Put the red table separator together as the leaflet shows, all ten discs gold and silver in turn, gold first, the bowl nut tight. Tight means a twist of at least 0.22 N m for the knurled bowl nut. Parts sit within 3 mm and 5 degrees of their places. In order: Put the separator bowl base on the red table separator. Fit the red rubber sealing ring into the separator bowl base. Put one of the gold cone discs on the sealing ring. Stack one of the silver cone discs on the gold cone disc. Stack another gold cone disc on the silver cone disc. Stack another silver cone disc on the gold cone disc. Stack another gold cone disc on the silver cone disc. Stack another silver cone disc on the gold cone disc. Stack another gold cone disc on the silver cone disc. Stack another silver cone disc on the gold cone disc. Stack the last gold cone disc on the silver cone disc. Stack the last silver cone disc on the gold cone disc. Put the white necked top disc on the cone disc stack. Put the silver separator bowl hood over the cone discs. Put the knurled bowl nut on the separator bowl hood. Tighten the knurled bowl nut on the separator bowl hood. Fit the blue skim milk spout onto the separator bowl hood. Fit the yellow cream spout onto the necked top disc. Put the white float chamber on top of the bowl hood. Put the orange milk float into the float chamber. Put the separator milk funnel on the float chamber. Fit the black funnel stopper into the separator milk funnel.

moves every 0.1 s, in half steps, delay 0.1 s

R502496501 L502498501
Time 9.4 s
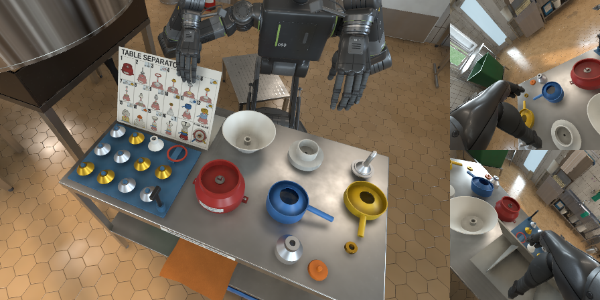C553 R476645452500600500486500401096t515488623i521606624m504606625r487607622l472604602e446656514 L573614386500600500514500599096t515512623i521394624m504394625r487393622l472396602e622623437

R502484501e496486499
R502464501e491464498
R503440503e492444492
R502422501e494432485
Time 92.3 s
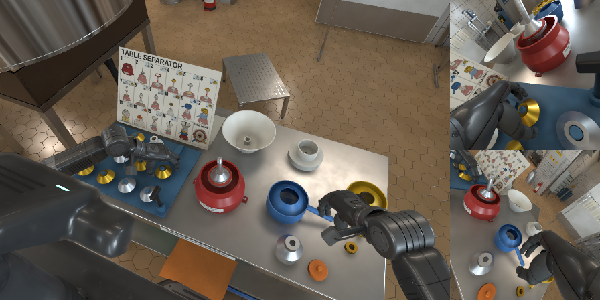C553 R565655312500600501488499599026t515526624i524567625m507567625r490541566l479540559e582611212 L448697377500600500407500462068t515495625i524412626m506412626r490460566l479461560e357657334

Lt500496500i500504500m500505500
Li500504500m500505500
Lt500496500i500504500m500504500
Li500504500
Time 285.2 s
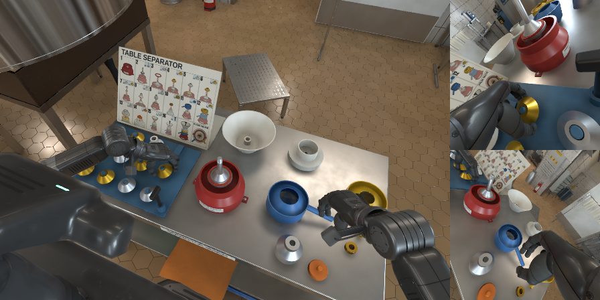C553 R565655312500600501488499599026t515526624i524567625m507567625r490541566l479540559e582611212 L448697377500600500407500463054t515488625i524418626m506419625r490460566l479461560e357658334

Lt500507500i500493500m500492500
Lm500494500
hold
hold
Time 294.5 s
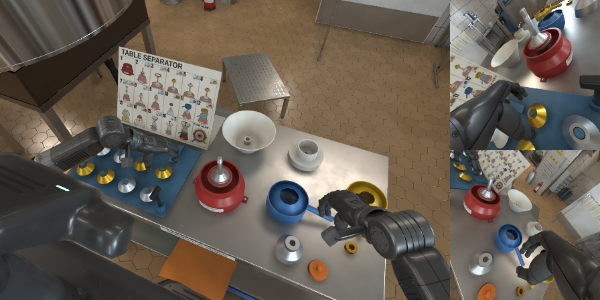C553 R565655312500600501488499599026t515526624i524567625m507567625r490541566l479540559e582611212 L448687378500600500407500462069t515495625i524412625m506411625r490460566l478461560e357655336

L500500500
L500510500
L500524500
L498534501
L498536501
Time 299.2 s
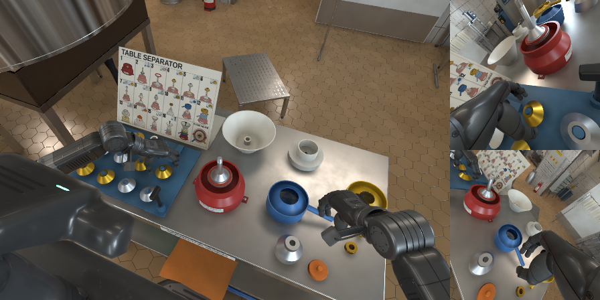C553 R565655312500600501488499599026t515526624i524567625m507567625r490541566l479540559e582611212 L448693378500600500407500462069t515495625i524411625m506411626r490460566l479461560e357657335

L498514501
hold
L500498500
hold
Lt500497500i500502500m500503500
L500500500t500495500i500505500m500505500
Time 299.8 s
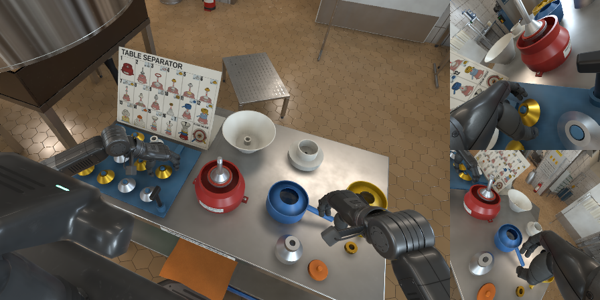C553 R565655312500600501488499599026t515526624i524567625m507567625r490541566l479540559e582611212 L448697378500600500407500463069t515495625i524411625m506411626r490460566l479461560e357658334

Lm500505500
Lt499496500i500505500m500505500
Lt499500500i500501500m500501500
Lt500498500i500501500m500501500r500500499l500500499
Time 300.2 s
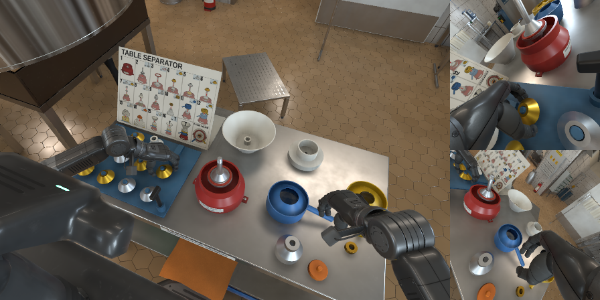C553 R565655312500600501488499599026t515526624i524567625m507567625r490541566l479540559e582611212 L448697378500600500407500463059t515491625i524417625m506417626r490460566l479461560e357658334

Lt500497500i500501500m500501500r500500498l500500498
Lt500501500i500501500m500501500r500500501l501500500
Lt500498500i500502500m500502500r500499500l501500500
Li500501500m500501500r500500501l500500501
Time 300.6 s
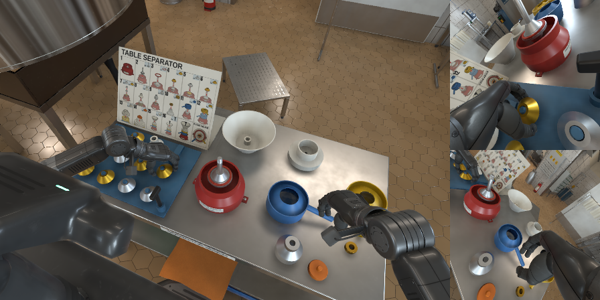C553 R565655312500600501488499599026t515526624i524567625m507567625r490541566l479540559e582611212 L448697378500600500407500463056t515489625i524418625m506418626r490460565l479461558e357658334

Lt500497500i500501500m500501500r500500499
Lt500499500m500499500r500500501
hold
hold
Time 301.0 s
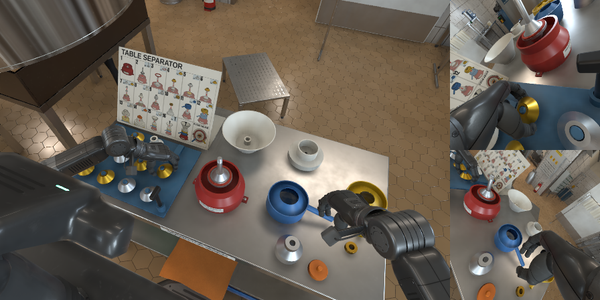C553 R565655312500600501488499599026t515526624i524567625m507567625r490541566l479540559e582611212 L448697378500600500407500463054t515488625i524419625m506419626r490460566l478461559e357658334

Lt500505500i500494500m500495500
Lt500508500i500492500m500493500
hold
Lt500503500
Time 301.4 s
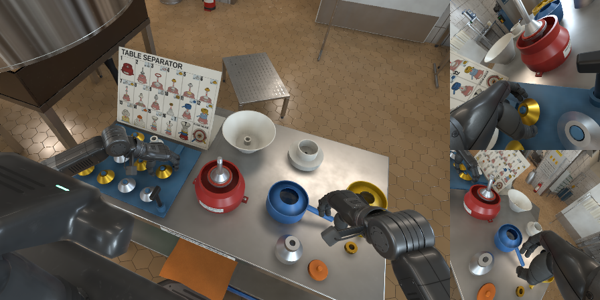C553 R565655312500600501488499599026t515526624i524567625m507567625r490541566l479540559e582611212 L448697378500600500407500463065t515493625i524413626m506413626r490460566l478461559e357658334

hold
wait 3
L500478500
L498456501
L498448501
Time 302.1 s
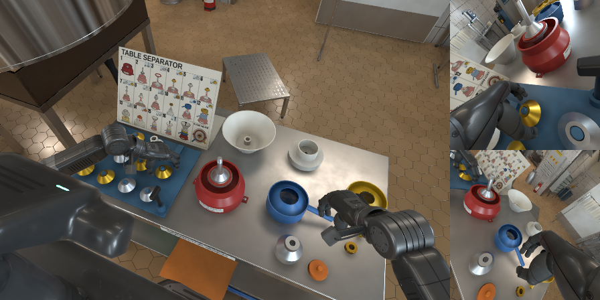C553 R565655312500600501488499599026t515526624i524567625m507567625r490541566l479540559e582611212 L448694378500600500407500463068t515495625i524411626m506412626r490460566l478461559e357658334

L499458498
L498474501
hold
L498498501
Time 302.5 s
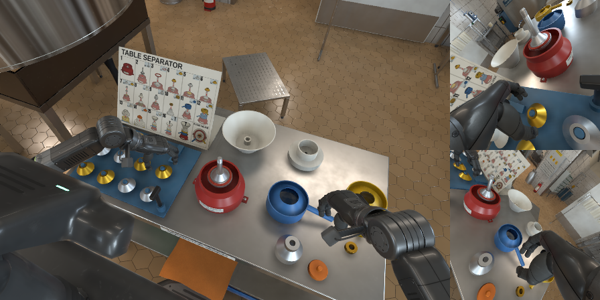C553 R565655312500600501488499599026t515526624i524567625m507567625r490541566l479540559e582611212 L448687378500600500407500462068t515495625i524411626m506412626r490460566l478461559e357655336

hold
L500500500
L500512500
L500524500
L500534500
L500536500
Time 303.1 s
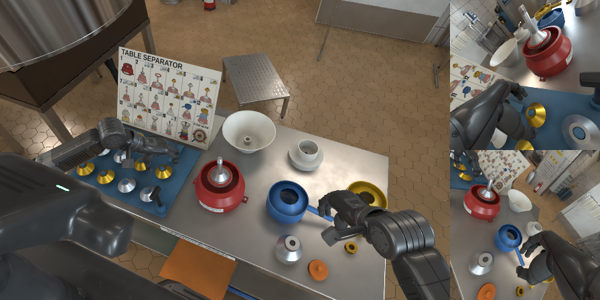C553 R565655312500600501488499599026t515526624i524567625m507567625r490541566l479540559e582611212 L448690378500600500407500463068t515495625i524411626m506412626r490460566l478461559e357656336

L499532498
L499524498
L498514501
L498504501
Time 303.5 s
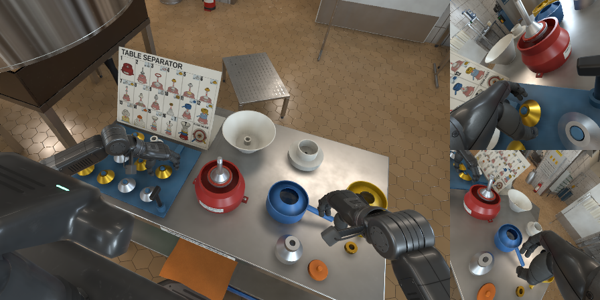C553 R565655312500600501488499599026t515526624i524567625m507567625r490541566l479540559e582611212 L448696377500600500407500463068t515495625i524411626m506412626r490460566l478461559e357658334

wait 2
Lt500498500i500502500m500503500
Lt500496500i500504500m500505500
Lt500496500i500504500m500505500
Lt500496500i500505500m500504500
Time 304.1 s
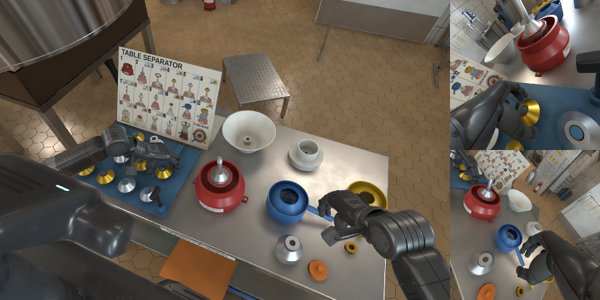C553 R565655312500600501488499599026t515526624i524567625m507567625r490541566l479540559e582611212 L448697377500600500407500463064t515493625i524413625m506414626r490460566l478461559e357658334

Lt500496500i500504500
hold
Lm500502500r500500499l500500499
Lm500501500l501500500
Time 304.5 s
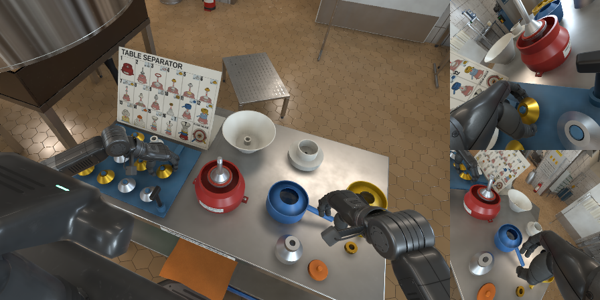C553 R565655312500600501488499599026t515526624i524567625m507567625r490541566l479540559e582611212 L448697377500600500407500463056t515489625i524418626m506418626r490460566l478461559e357658334

Lt500498500i500502500m500502500
Lt500499500i500501500m500499500l500500501
Li500499500
Li500499500
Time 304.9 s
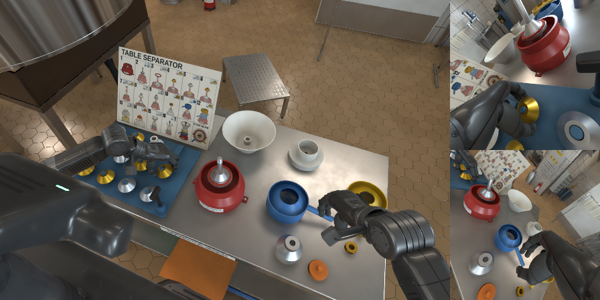C553 R565655312500600501488499599026t515526624i524567625m507567625r490541566l479540559e582611212 L448697378500600500407500463053t515488625i524420626m506420626r490460566l479461559e357658334

hold
hold
Lt500506500i500494500m500495500
Lt500507500i500493500m500493500
Lt500506500i500494500
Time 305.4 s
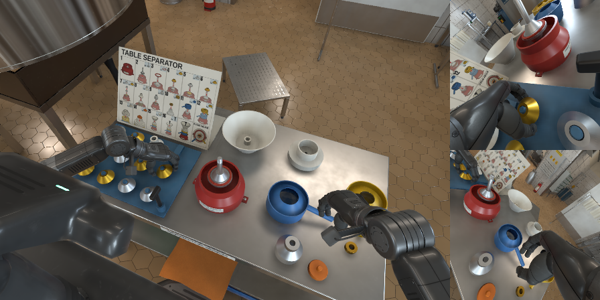C553 R565655312500600501488499599026t515526624i524567625m507567625r490541566l479540559e582611212 L448697378500600500407500463060t515491625i524415626m506415626r490460566l478461560e357658334

hold
hold
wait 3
L500478500
L500456500
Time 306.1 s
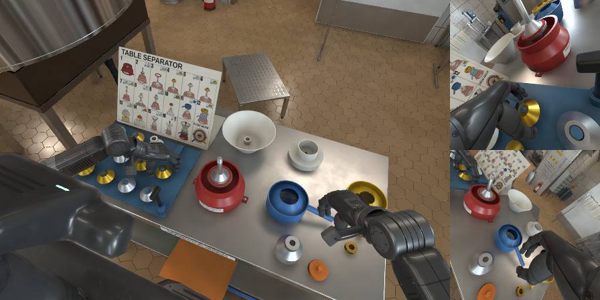C553 R565655312500600501488499599026t515526624i524567625m507567625r490541566l479540559e582611212 L448697377500600500407500463068t515495625i524411626m506412626r490460566l478461560e357658334

L499450503
L500458500
L500474500
L498490501
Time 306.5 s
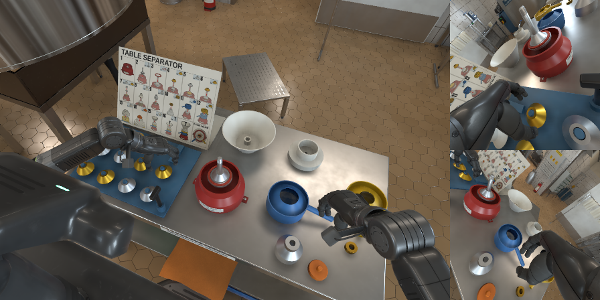C553 R565655312500600501488499599026t515526624i524567625m507567625r490541566l479540559e582611212 L448688378500600500407500462068t515495625i524411626m506412626r490460566l478461560e357655336

hold
hold
L500512500
L499526498
L497534499
